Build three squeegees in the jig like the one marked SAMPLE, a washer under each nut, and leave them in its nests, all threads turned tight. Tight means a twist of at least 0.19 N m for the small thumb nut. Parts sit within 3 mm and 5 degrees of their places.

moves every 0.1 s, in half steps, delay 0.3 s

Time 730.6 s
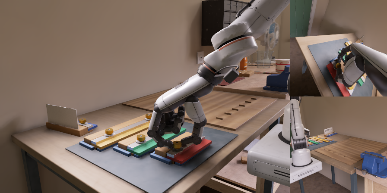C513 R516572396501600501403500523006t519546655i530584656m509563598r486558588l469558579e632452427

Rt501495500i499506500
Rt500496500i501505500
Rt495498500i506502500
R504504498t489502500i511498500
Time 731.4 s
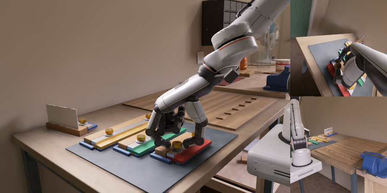C513 R516572396501600501403500523013t516542655i534589656m509563598r486558588l469558579e632452427

Rt506509498i495491497
Rt507506499i496494498
Ri496496498
Rt507504498i496496498
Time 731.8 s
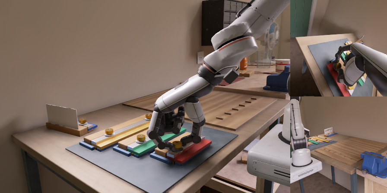C513 R516572396501600501403500523001t511550655i539581656m509563598r486558588l469558579e632452427

Rt508503497i495496497
Rt509503497i495497497
Rt510504497i494496497
Rt509505497i494496497
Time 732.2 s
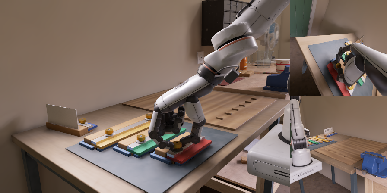C513 R516572396501600501403500523002t513549655i536581657m509563598r486558588l469558579e632452427

Rt509506497i495495497
Rt508507497
Rt504499500i498502500
Rt502496500i499505500
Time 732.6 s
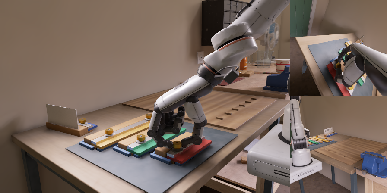C513 R516572396501600501403500523007t520545655i528584656m509563598r486558588l469558579e632452427

Rt501496500i500505500
Rt497497500i503503500
Rt491500500i509500500
Rt487504500i513496500
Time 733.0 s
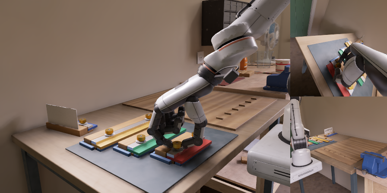C513 R516572396501600500403500523012t524542655i525588656m509563598r486558588l469558579e632452427

Rt487506500i512495500
Rt494507500i506494500
Rt500508499i499493499
Rt505509498i495491497
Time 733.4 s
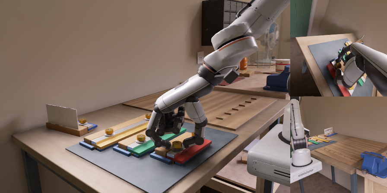C513 R516572396501600501403500523011t513543655i537588657m509563598r486558588l469558579e632452427

Rt507507498i495493497
Ri496495498
Rt507504498
Rt507504498i495496498
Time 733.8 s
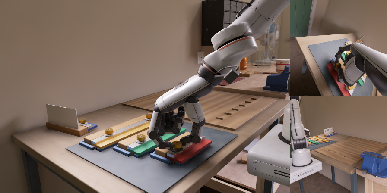C513 R516572396501600501403500523000t511550655i538581656m509563598r486558588l469558579e632452427

Rt509504498i495496497
Rt510504497i494496497
Rt510505497i494496497
Rt510506497i495495497
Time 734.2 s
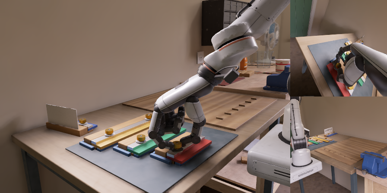C513 R516572396501600501403500523003t513548655i535582657m509563598r486558588l469558579e632452427

Rt508507497i496495497
Rt504500500i497501500
Rt503497500i499503500
Rt502495500i500505500
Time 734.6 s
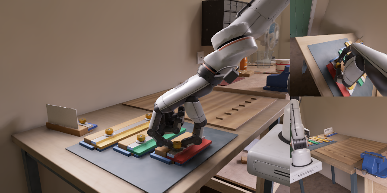C513 R516572396501600501403500523007t521545655i527585657m509563598r486558588l469558579e632452427

Rt500496500i502504500
Rt493499500i507502500
Rt488503500i512498500
Rt486506500i513495500
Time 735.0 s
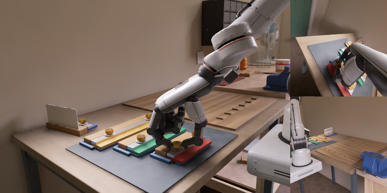C513 R516572396501600500403500523014t525541655i525589657m509563598r486558588l469558579e632452427

Rt491506500i508494500
Rt498507499i502493499
Rt504509498i496491498
Rt506509498i495491497
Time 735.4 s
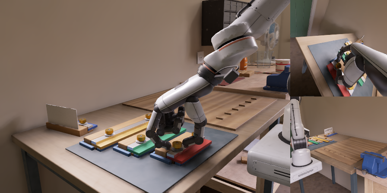C513 R516572396501600501403500523009t511544655i539587657m509563598r486558588l469558579e632452427

Rt506506499
Rt507505498i496495497
Ri495496498
Rt508504497i494496497
